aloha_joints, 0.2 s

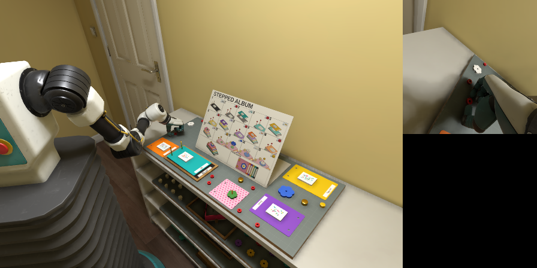R joints 22 9 62 -22 -60 56, 536 -383 814, 0 0 -100, 64 -77 0, 11, tips 17 27 105, 18 63 106, 6 44 73, -10 40 65, -21 39 59. Torso joints 440. Base. Camera -600 -509 1558, 83 -1 -56, -7 -99 -8
[0.380, 0.151, 1.088, -0.384, -1.051, 0.972, 0.11, 0.017, 0.027, 0.105, 0.018, 0.063, 0.106, 0.006, 0.044, 0.073, -0.010, 0.040, 0.065, -0.021, 0.039, 0.059, 0.440, 0.000, 0.000, 0.000]

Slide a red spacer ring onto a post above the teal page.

[0.382, 0.152, 1.073, -0.387, -1.039, 0.977, 0.13, 0.017, 0.027, 0.107, 0.017, 0.066, 0.108, 0.006, 0.044, 0.074, -0.010, 0.040, 0.066, -0.021, 0.039, 0.059, 0.440, 0.000, 0.000, 0.000]
